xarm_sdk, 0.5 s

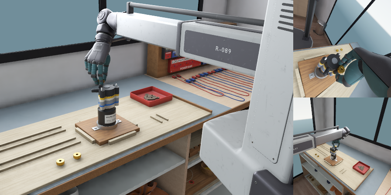R 658 335 200, 2 -1 -100, -81 58 -2, 28, tips 15 26 122, 24 69 123, 6 69 123, -8 31 78, -18 31 69. Base. Camera -399 533 572, 87 -31 -38, -32 -95 3
arm.set_servo_cartesian([657.6, 335.0, 200.0, -179.0, 0.2, -125.5])
arm.set_gripper_position(255)
arm.move_thumb(14.7, 25.9, 122.2)
arm.move_index(23.9, 68.8, 122.8)
arm.move_middle(6.3, 69.0, 122.6)
arm.move_ring(-8.4, 31.5, 78.0)
arm.move_little(-17.9, 31.4, 69.1)
base.move(0.0, 0.0, 0.0)

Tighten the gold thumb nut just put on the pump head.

arm.set_servo_cartesian([657.6, 335.2, 201.4, -180.0, -0.6, -110.5])
arm.move_thumb(14.9, 26.4, 122.1)
arm.move_index(23.9, 68.3, 122.8)
arm.move_middle(6.3, 69.1, 122.6)
arm.move_ring(-8.4, 31.4, 77.5)
arm.move_little(-17.8, 31.8, 69.9)
base.move(0.0, -0.2, 0.0)
